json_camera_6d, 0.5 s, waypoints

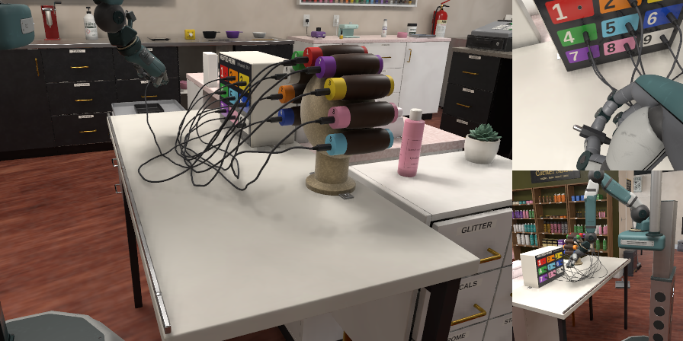R -310 -259 1263, -25 42 87, 89 45 3, 1, tips 19 34 106, 21 55 108, 7 45 63. Camera 370, 2 -93 -36
{"arm": {"position": [-0.310, -0.259, 1.263], "rotation": [0.381, -0.787, 0.485, 0.891, 0.452, 0.033], "gripper": 0.001, "thumb": [0.019, 0.034, 0.106], "index": [0.021, 0.055, 0.108], "middle": [0.007, 0.045, 0.063]}}

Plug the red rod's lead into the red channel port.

{"arm": {"position": [-0.250, -0.270, 1.273], "rotation": [0.695, -0.615, 0.371, 0.700, 0.696, -0.159], "gripper": 0.000, "thumb": [0.021, 0.046, 0.099], "index": [0.021, 0.043, 0.101], "middle": [0.007, 0.045, 0.062]}}
